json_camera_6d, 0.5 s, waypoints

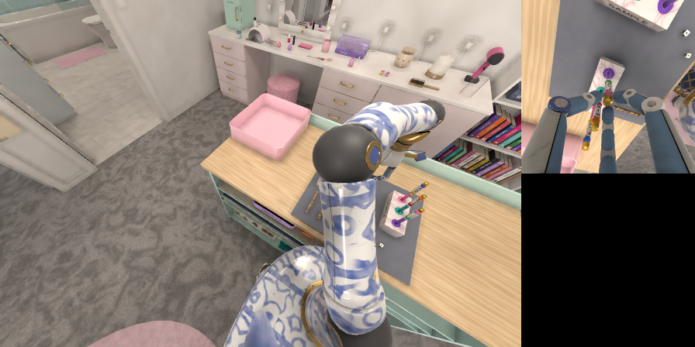R 400 -3 636, 0 55 84, -68 62 -40, 18, tips 0 -18 146, 15 8 146, -14 8 146. Base. Camera 716, 0 -56 -83
{"arm": {"position": [0.400, -0.003, 0.636], "rotation": [0.736, 0.565, -0.372, -0.677, 0.618, -0.400], "gripper": 0.018, "thumb": [0.000, -0.018, 0.146], "index": [0.015, 0.008, 0.146], "middle": [-0.014, 0.008, 0.146]}, "base": [0.000, 0.000, 0.000]}

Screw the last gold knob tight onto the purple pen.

{"arm": {"position": [0.401, -0.004, 0.636], "rotation": [0.949, 0.266, -0.171, -0.316, 0.794, -0.519], "gripper": 0.023, "thumb": [0.000, -0.019, 0.146], "index": [0.016, 0.009, 0.146], "middle": [-0.017, 0.010, 0.147]}, "base": [0.000, 0.000, 0.000]}
